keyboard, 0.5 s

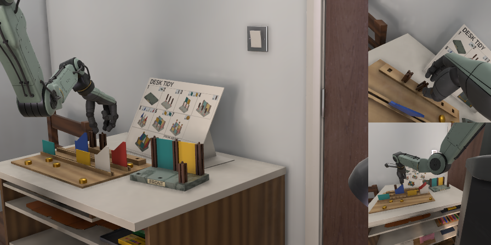R -321 471 2140, 0 100 0, 71 0 71, 30, tips 19 32 148, 31 80 150, 8 80 150, -13 48 79. Base. Camera 581, -1 21 98, 100 4 0

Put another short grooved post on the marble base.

> d1 f26 w1 e1 x9 thumb 0 3 0 index 0 -7 0 middle 0 -5 0
